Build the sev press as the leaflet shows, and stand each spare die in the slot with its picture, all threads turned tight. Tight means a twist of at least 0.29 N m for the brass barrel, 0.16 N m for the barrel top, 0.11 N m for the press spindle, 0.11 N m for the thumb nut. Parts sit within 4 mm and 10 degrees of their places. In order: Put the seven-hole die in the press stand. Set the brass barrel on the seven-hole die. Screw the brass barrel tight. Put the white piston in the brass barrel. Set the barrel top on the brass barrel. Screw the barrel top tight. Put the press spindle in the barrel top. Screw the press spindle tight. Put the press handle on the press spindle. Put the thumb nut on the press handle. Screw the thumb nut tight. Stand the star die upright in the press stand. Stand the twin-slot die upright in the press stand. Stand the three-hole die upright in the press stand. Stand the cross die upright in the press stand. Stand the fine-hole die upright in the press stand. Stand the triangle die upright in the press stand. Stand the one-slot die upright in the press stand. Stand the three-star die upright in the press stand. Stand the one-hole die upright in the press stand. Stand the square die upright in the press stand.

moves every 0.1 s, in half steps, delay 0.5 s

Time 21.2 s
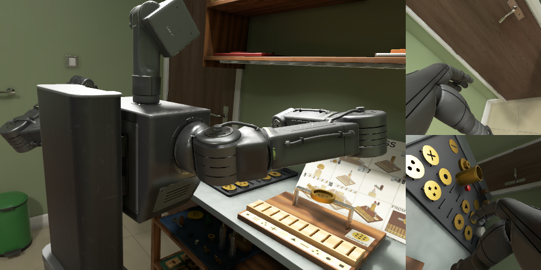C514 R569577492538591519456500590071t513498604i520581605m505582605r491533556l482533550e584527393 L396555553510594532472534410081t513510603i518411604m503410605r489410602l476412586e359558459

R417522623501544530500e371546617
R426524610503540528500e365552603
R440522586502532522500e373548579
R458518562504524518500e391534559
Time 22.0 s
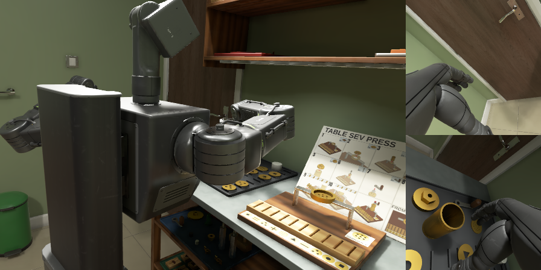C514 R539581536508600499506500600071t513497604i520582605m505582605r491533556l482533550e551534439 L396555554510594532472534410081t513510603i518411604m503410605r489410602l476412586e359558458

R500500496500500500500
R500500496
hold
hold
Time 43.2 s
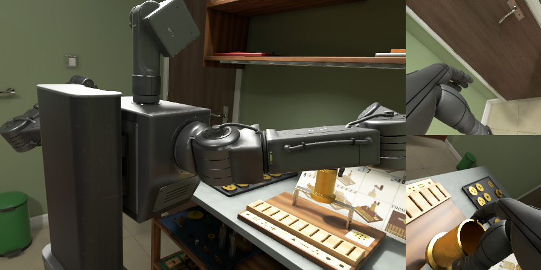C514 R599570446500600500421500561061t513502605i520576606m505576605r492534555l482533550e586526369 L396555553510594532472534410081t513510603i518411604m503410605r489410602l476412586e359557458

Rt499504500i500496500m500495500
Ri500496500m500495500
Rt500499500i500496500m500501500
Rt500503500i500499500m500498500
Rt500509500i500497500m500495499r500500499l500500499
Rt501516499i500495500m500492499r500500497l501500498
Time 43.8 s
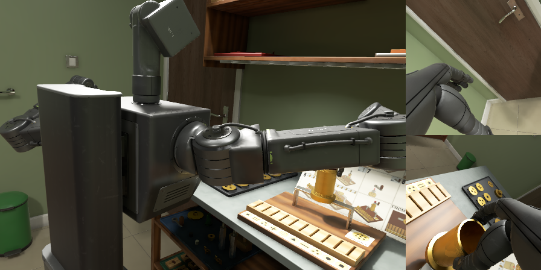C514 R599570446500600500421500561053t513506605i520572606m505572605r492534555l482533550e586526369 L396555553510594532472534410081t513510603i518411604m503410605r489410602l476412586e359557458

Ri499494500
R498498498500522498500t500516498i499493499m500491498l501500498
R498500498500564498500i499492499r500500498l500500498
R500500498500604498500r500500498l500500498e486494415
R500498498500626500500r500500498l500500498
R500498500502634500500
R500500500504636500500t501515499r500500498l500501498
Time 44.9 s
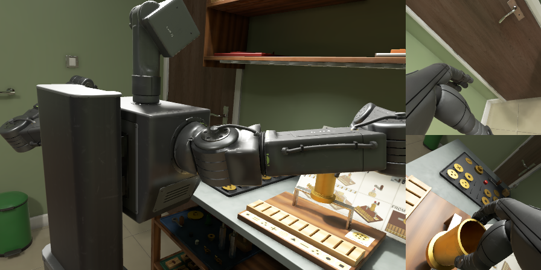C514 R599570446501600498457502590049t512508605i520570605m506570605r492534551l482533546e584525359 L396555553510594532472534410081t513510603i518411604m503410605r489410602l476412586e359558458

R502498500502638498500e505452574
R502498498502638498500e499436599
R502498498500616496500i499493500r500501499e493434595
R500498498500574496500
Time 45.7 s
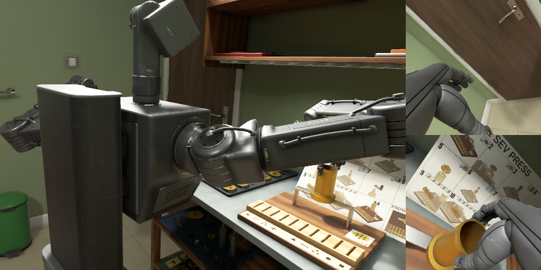C514 R599570447499600500590501544050t512507605i520569605m505570605r492535547l482535543e582516361 L396555553510594532472534410081t513510603i518411604m503410605r489410602l476412586e359557459

Rt502512499i500495499m500494499e496490504
R500498498500494500500t501504500i500498500m500498500
R500498498500458500500t500499500i500501500m500501500e497502466
R498498498500414500500t500499500i500501500m500501500
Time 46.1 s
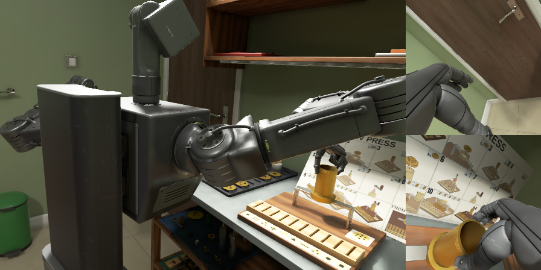C514 R600570447500600501599500513050t512507605i520569606m505570605r492535547l482535543e581511369 L396555553510594532472534410081t513510603i518411604m503410605r489410602l476412586e359558459

R498500498500382500500t499498500i500502500m500502500e505562409
R498500496500368500500t499498500i500503500m500502500
R499500494500364500500t499497500i500504500m500504500
R502498496502364500500t500498500
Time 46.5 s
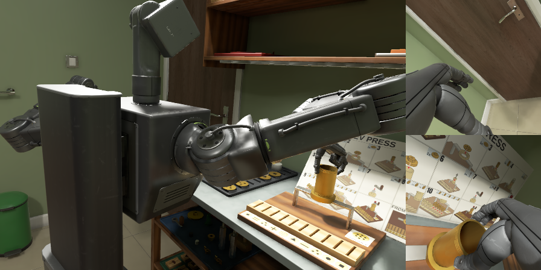C514 R600570447500600500599500514050t513507605i520570605m505570605r492535547l482535543e581510369 L396555553510594532472534410081t513510603i518411604m503410605r489410602l476412586e359557459

R502498496504364500500i500502500r500499502l500499502
R502496498504364502500r500499505l500499503
R502496498504364502500i500501500r500499504l500499502
R500496500504364502500l501499504
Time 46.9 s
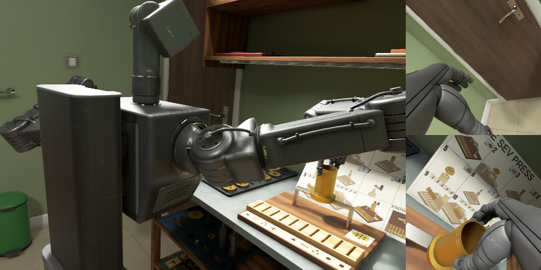C514 R599570447499600499577501564055t513504605i520572605m505573605r492535547l482535543e582517357 L396555553510594532472534410081t513510603i518411604m503410605r489410602l476412586e359558459

R498498500504362502500r500500502e518502585
R498498500502370502500l500500503
R496496500502406502500r500500502
R496496498502448502500l500500501
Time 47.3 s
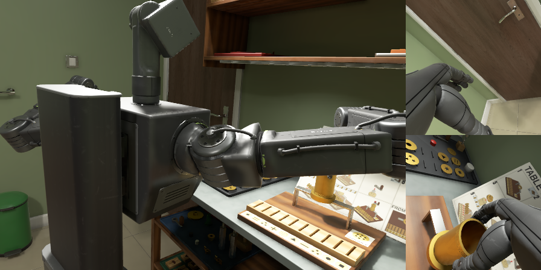C514 R599570446501600498509502600060t512503605i520575605m505576605r492534549l482534545e582524352 L396555553510594532472534410081t513510603i518411604m503410605r489410602l476412586e359558459

R498498496r500500502
hold
Rl500500501
Rr500500501
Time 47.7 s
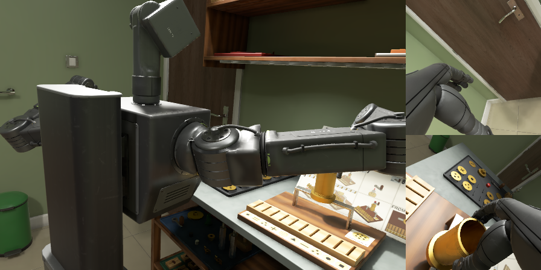C514 R600570446501600499437501578060t512503605i520576605m505576605r492534552l482533549e585525364 L396555553510594532472534410081t513510603i518411604m503410605r489410602l476412586e359558459

Rt500504500i500495500m500495500
hold
Rt500504500m500495500
Rt500499500i500495500m500495500
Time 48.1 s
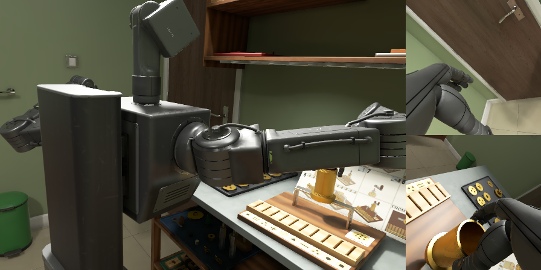C514 R599570446500600500421500561060t512503605i520576605m505576605r492534554l482533549e586526369 L396555553510594532472534410081t513510603i518411604m503410605r489410602l476412586e359558458

Ri500495500m500495500
Rt500499500i500501500m500499500
Rt500507500i500498500m500498500l500500499
Rt501513500i499495500m500495499r500500497l501500498
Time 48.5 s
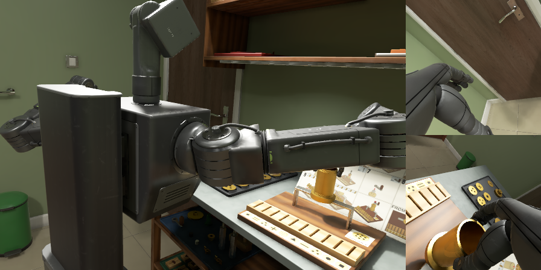C514 R599570447500600500421500561054t513505605i520571605m505572605r492534555l482533550e586526369 L396555553510594532472534410081t513510603i518411604m503410605r489410602l476412586e359558459

Rt501516499i499493499m500493498
Ri499493499m500492498l501500498
R500500498500524500500t500515498i500492499m500491498r500500498l500500498
R500500498500564498500t500515499r500500498l500500498e493494446
R500500498500604498500r500500498l500500498
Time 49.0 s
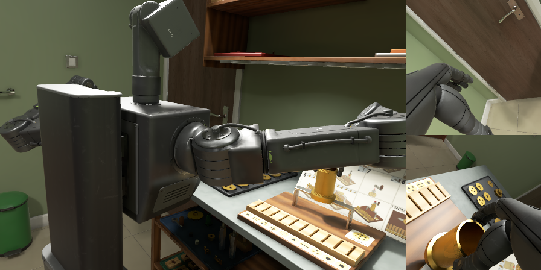C514 R599570447500600500421500561052t512505605i520570606m505570605r492534555l482533550e586526369 L396555553510594532472534410081t513510603i518411604m503410605r489410602l476412586e359558459

R500500498500626500500t501515499r499500498l500500498
R500500498502634500500e478484422
R500500498504634500500r500500498l500501498
R500500498504634500500e486486463
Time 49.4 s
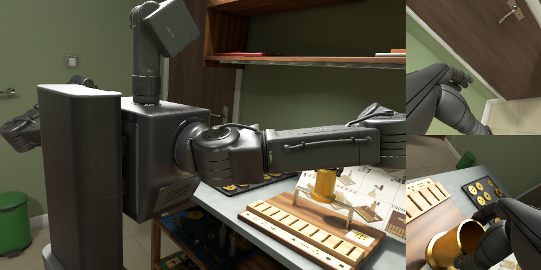C514 R599570447500600500423500563050t513507605i520569605m505569605r492534552l483533548e586526369 L396555553510594532472534410081t513510603i518411604m503410605r489410602l476412586e359558459

R500500498504636500500
R502500498502636500500t503515499r500501499l500501499e504490518
R502500498502638498500
R502500498502638496500e507462574
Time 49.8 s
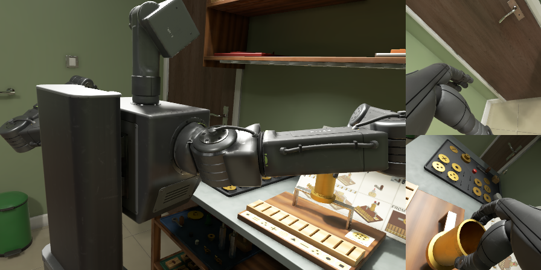C514 R599570447501600498476502597049t512507605i521569605m506570605r492534550l482533545e583524356 L396555553510594532472534410081t513510603i518411604m503410605r489410602l476412586e359558459

R500502500502638496500e499434599
R500500498502614496500i498492500r499501499e489426595
R502500498500572496500
hold
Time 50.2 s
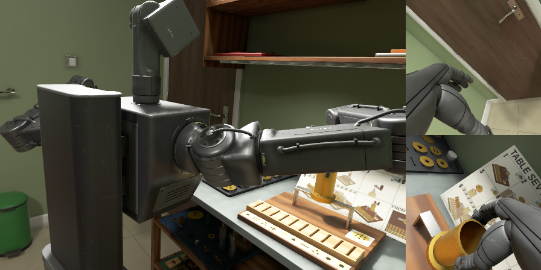C514 R599570447499600499550502586049t511507605i521569605m506570605r492534548l482534544e582521352 L396555553510594532472534410081t513510603i518411604m503410605r489410602l476412586e359557459

hold
R500500496
hold
Rt502511499i499494499m500494499
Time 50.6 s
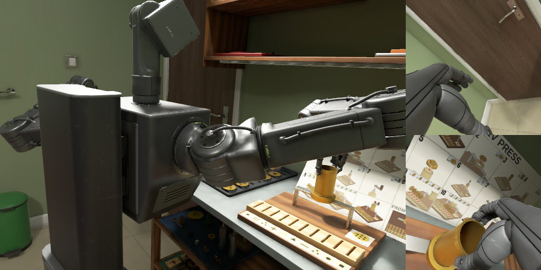C514 R600570447499600500596501528049t512507605i520569605m505570605r492535548l482535543e582513365 L396555553510594532472534410081t513510603i518411604m503410605r489410602l476412586e359557459

R500500498500502500500t501504500i500498500m500498500
R500500498500494500500t500499500i500501500m500501500e496490498
R500500498500458500500t500499500i500501500m500501500e499504464
R498500498500416500500t500499500i500502500m500502500
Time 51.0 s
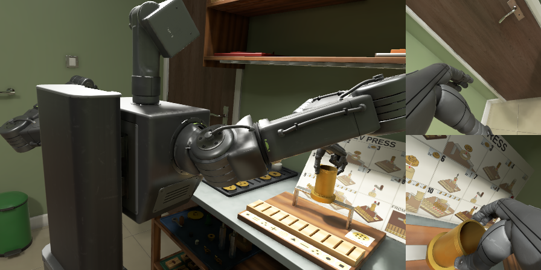C514 R600570447500600500599500514049t512507605i520569606m505569605r491536547l482535543e581510369 L396555553510594532472534410081t513510603i518411604m503410605r489410602l476412586e359558459

R498500498500384502500t500498500i500503500m500502500e511576405
R498498496500370502500t500496500i500504500m500504500
R501498494502366500500t500498500m500503500
R501498494504366500500m500502500
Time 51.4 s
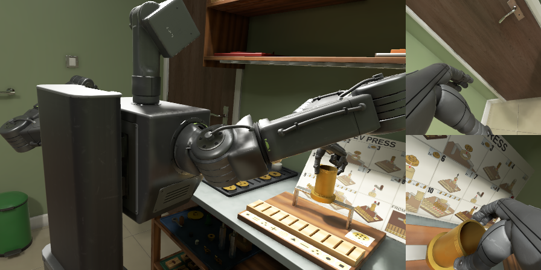C514 R600570447500600500599500516052t512505604i520570606m505570605r491536547l482535543e581510369 L396555553510594532472534410081t513510603i518411604m503410605r489410602l476412586e359558459

R502498496504366500500i500502500m500501500r500498502l500499503
R502496498504364500500m500501500r500499505
R502496498504364502500r500499504l501498503
R500496500504364502500l501499504
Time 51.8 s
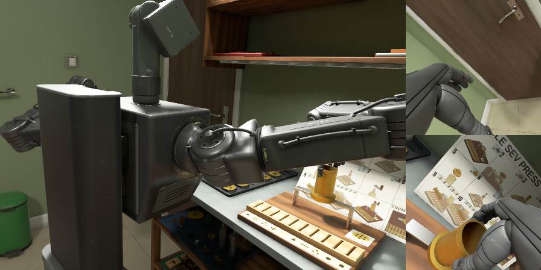C514 R599571447499600498570502572059t512502605i520573605m505574605r491536547l482535543e582518357 L396555553510594532472534410081t513510603i518411604m503410605r489410602l476412586e359557459

R498498500504364502500r500500502e518504583
R498498500504370502500
R498496500502406502500r500500502l500500502
hold
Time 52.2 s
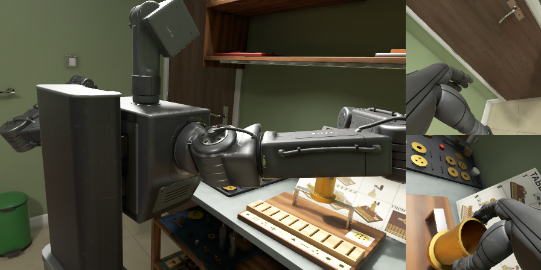C514 R599571446500600498500502600060t512502604i520576606m505575605r491534550l481534546e582525352 L396555553510594532472534410081t513510603i518411604m503410605r489410602l476412586e359557459

R498498496500482500500r500500502
hold
hold
hold
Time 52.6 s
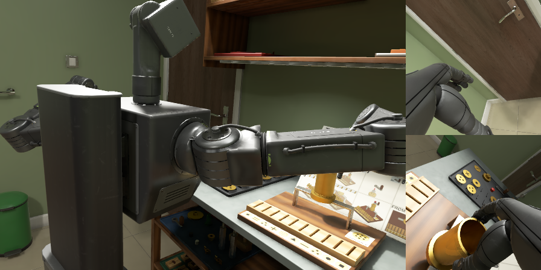C514 R600571447500600500432501573061t512502604i520576605m505576605r491534553l482533549e585526363 L396555553510594532472534410081t513510603i518411604m503410605r489410602l476412586e359558459

Rt500505500i500496500m500495500
hold
Rt500505500i500496500m500495500
Rt500501500i500496500m500495500
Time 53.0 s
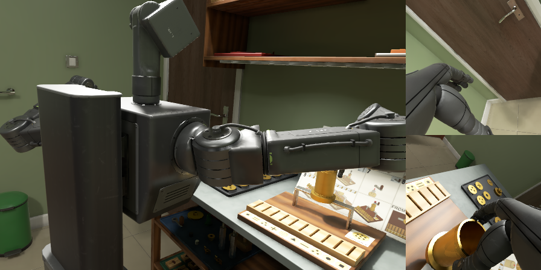C514 R599570446500600500422500563061t512502604i520576605m505576605r491534555l482533550e586527369 L396555553510594532472534410081t513510603i518411604m503410605r489410602l476412586e359558459

Rt500499500i500496500m500500501
Ri500496500
Rt501506500i500499500m500497500l501500499
Rt501512500i500496500m500494499r500500498l501500498
Rt501517499i499493499m500492498
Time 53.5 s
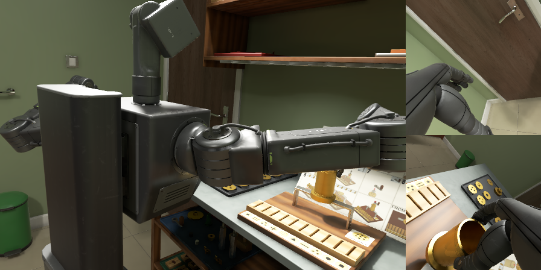C514 R599570447500600500422500563052t512506604i520571605m505571605r491534555l482533550e586527369 L396555553510594532472534410081t513510603i518411604m503410605r489410602l476412586e359558459

Rr500500498l501500498
R500500498500522500500i499492499m500491498r500500498l501500498
R500500498500564500500r500500498e493494446
R500500498500602500500r500500498l500500498
R500500498502624500500r500500498l500500498
R500500498502632500500
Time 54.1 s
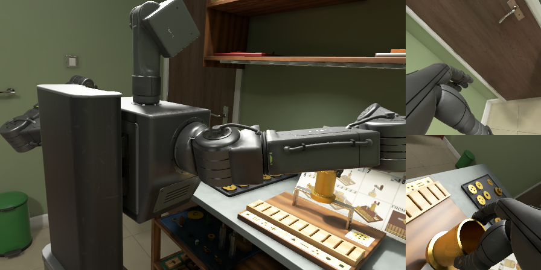C514 R599570447500600500422500563050t513507605i520570605m505570606r491534554l482533549e586527369 L396555553510594532472534410081t513510603i518411604m503410605r489410602l476412586e359558459

R500500500504634500500r500500498l500500498e480480442
R500500500504634500500
R500500500504634500500e493482489
R500500500504634498500r500501499l500501499
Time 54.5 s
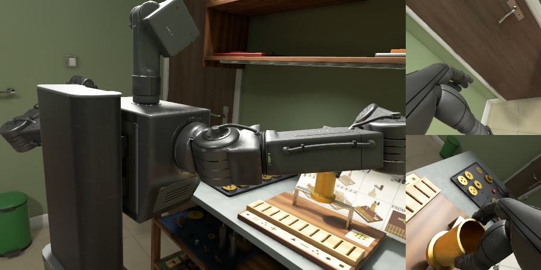C514 R599570447501600499442502582049t513507605i520569605m505570605r492534551l483533547e585526362 L396555553510594532472534410081t513510603i518411604m503410605r489410602l476412586e359557459

R502500500502636498500
R502498498502636498500e505454572
R502500498502636498500e499436595
R502498498502612496500r500501499l500501499e493434591
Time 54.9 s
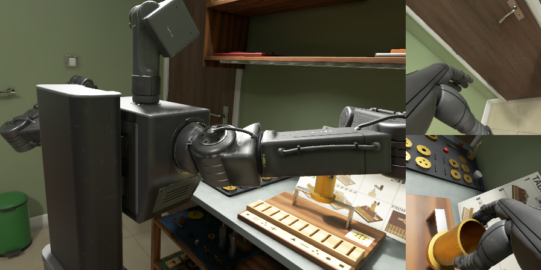C514 R599571447500600498514502599049t512508605i520569605m505570605r492534549l482533544e582523352 L396555553510594532472534410081t513510603i518411604m503410605r489410602l476412586e359557459

R502498498500572496500
hold
Rt503516499m500492499r500501499
hold
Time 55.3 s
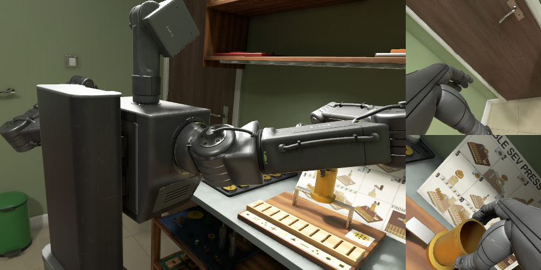C514 R599571447499600499579501561049t512508605i520569605m505570605r492535548l482534544e582519357 L396555553510594532472534410081t513510603i518411604m503410605r489410602l476412586e359557459

hold
Rt502513499i500495500m500495499e496490502
R500500498500494500500t501504500i500498500m500498500
R500500498500458500500t500499500i500501500m500501500
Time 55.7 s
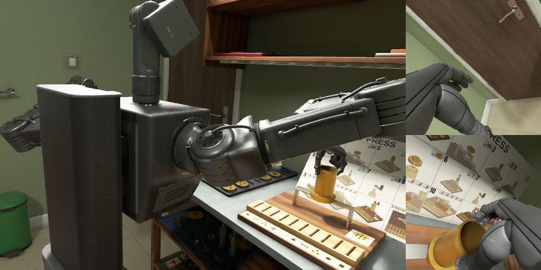C514 R600571447500600500599500516049t511507605i520569605m505570605r492535547l481535543e581511368 L396555554510594532472534410081t513510603i518411604m503410605r489410602l476412586e359558459

R498500498500416500500t500499500i500501500m500501500
R498500496500384500500t499498500i500502500m500502500e505564409
R497498494502372500500t499498500i500502500m500502500
R499498494502368500500t499497500i500504500m500504500
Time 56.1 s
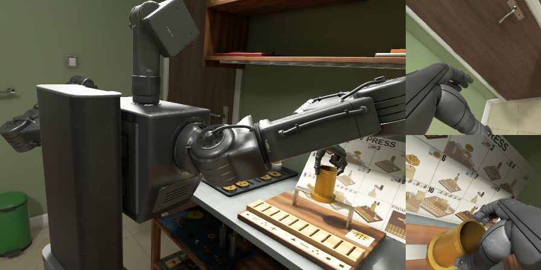C514 R600571447500600500599500515050t512507605i520569605m505569605r492536547l481535543e581511369 L396555553510594532472534410081t513510603i518411604m503410605r489410602l476412586e359557459

R500498496502366500500t500499500
R502498498502366500500i500503500r500500501
R502496500504366500500i500503500m500502500r500498503l500500501
R502496498504366502500t501500500i500502500m500501500r500498505l501498504
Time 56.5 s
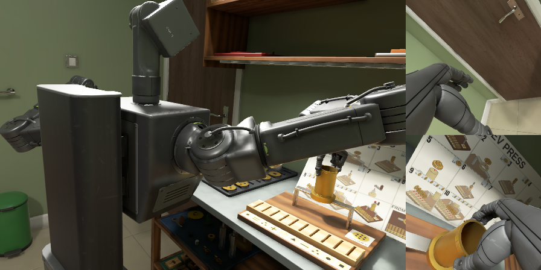C514 R599571447499600499587501550053t512505605i520570605m505571605r492536547l481535543e582515360 L396555554510594532472534410081t513510603i518411604m503410605r489410602l476412586e359558459

R500496498504366502500r500499503l500499503e518512559
R498498498504366502500l501499505e518500581
R498498500504372502500r500500502
R498496500502408502500l500499503
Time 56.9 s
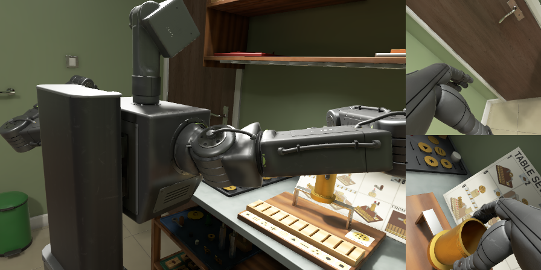C514 R599571447500600497529502596059t511503605i520574605m505575605r492536547l481535543e582523351 L396555553510594532472534410081t513510603i518411604m503410605r489410602l476412586e359558459

R498496500502448502500
R498498498r500500502l500500501
hold
hold
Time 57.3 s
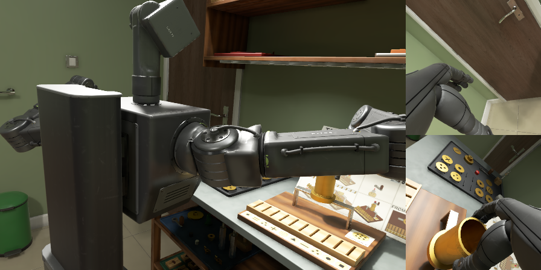C514 R600571446501600498455502589060t512503605i520576605m505576605r492534551l482533546e584526359 L396555553510594532472534410081t513510603i518411604m503410605r489410602l476412586e359557459

Rr500500501
Rt500504500i500495500m500495500
hold
Rt500504500i500495500m500495500r500500501
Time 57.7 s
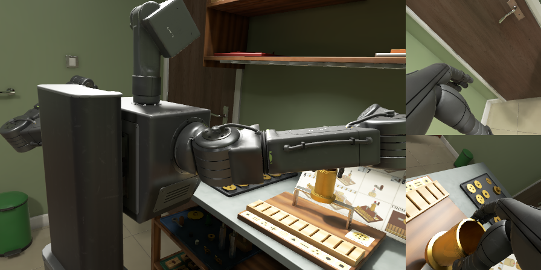C514 R599571447500600500423500564060t512503605i520576605m505576605r492534553l482533549e586526368 L396555554510594532472534410081t513510603i518411604m503410605r489410602l476412586e359558459

Rt500501500i500495500m500495500
Rt500499500i500495500m500495500
Rt500502500i500499500m500499500
Rt501509500i499497500m500497499r500500499l500500499
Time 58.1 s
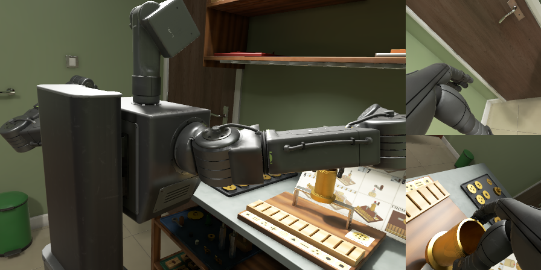C514 R599571447500600500423500563056t512505605i520574605m505574606r492534555l482533550e586526369 L396555553510594532472534410081t513510603i518411604m503410605r489410602l476412586e359558459

Rt501515499i499495500m500495499r500500497l500500498
R500500496500524500500t501517499i499493500m500493499l501500498
R500500498500564498500i499492499m500491498l501501498
R500500498500602498500i499491499r500500498l501501498e486490421
R500500498500622500500r500500498l500500498
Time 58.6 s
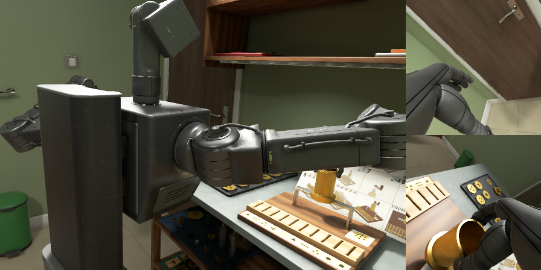C514 R599571447500600500423500563052t512505605i520570605m505570606r492534556l482533550e586526369 L396555553510594532472534410081t513510603i518411604m503410605r489410602l476412586e359558459

R500500498502630500500r500500498l500500498
R500500498502632500500
R500500498504632500500r500500498l500500498
R500500498504632500500
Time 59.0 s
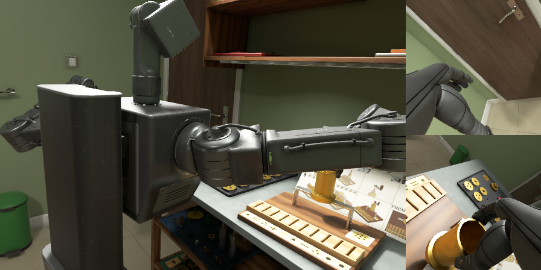C514 R599571447501600500431501572050t512507605i520570605m505570605r492534553l483533548e585526365 L396555553510594532472534410081t513510603i518411604m503410605r489410602l476412586e359558459

R500500498504632498500r499500498l500501498
R500498498502634498500
R500498498502634498500t503516499r500501499
R500498498502634496500e501444594
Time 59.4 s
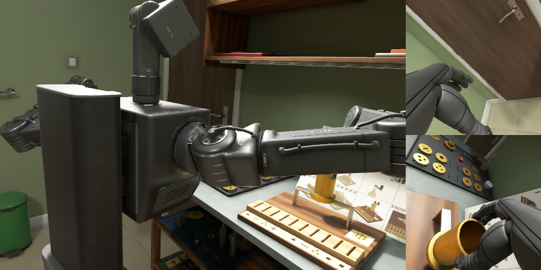C514 R599571447501600498496502600049t512507605i520569605m505570605r492534551l482534545e582524353 L396555553510594532472534410081t513510603i518411604m503410605r489410602l476412586e359558459

R500498498502612496500e495442591
R500498498500572496500t504516499r500501499
hold
hold
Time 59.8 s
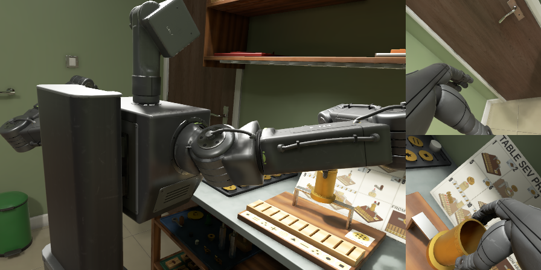C514 R599571447499600499565501576049t511508605i520569605m505570605r491534548l482534543e582519354 L396555553510594532472534410081t513510603i518411604m503410605r489410602l476412586e359557459

hold
hold
Rt503512499i499494500m500494499
R500498498500494500500t501504500i500498500m500498500
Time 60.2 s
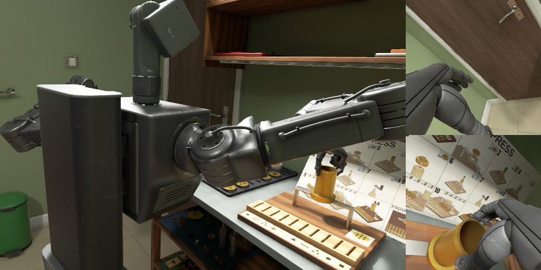C514 R600571447500600501598500521049t511508605i520569605m505570605r492535548l482535543e581511367 L396555553510594532472534410081t513510603i518411604m503410605r489410602l476412586e359558459

R500498498500458500500t500499500i500501500m500501500
R498500498500418500500t500499500i500501500m500501500
R498500498500386500500t500498500i500502500m500502500
R500500496500374500500t499498500i500503500m500502500
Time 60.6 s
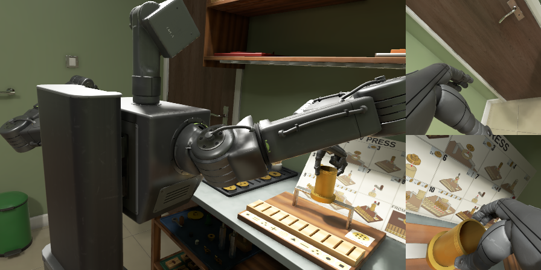C514 R600571447500600500599500516049t512507605i520569605m505570605r492536547l482535543e581511368 L396555553510594532472534410081t513510603i518411604m503410605r489410602l476412586e359558459

R500498496502368500500t499497500i500504500m500504500
R500498496502368500500
R502498498504368500500t500499500i500503500r500498502l500498502
R502498498504368500500r500499505l500499504
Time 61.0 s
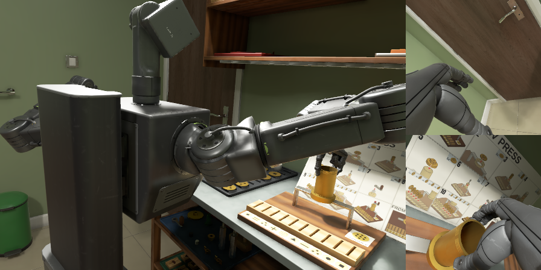C514 R599571447500600499591501542053t512505605i520571605m505572605r492536547l482535543e582513364 L396555554510594532472534410081t513510603i518411604m503410605r489410602l476412586e359558459

R502496498504368502500t501500500l500499504
R500496498502368502500r500500503
R498496498502368504500r500500502e520506582
R498498500502374502500l500500501
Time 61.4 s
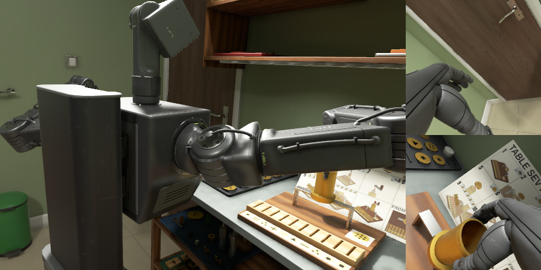C514 R599571447500600498538502593060t512503605i520575605m505576605r492535547l482535543e581521352 L396555553510594532472534410081t513510603i518411604m503410605r489410602l476412586e359558459

R498498500504410502500r500500502l500500501
R498498500504450502500l500500501
Rr500500502l500500501
R498498496l501500502
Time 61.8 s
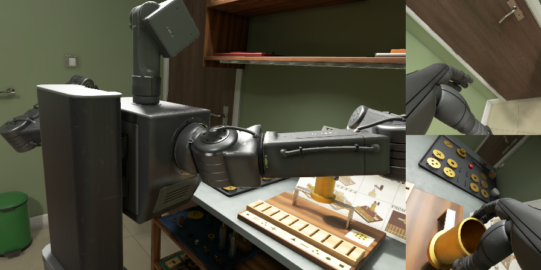C514 R600571446501600498464502593060t512503605i520576605m505576605r492534552l482533547e583526356 L396555553510594532472534410081t513510603i518411604m503410605r489410602l476412586e359558459

hold
hold
R500500498t500504500i500495500m500495500
hold
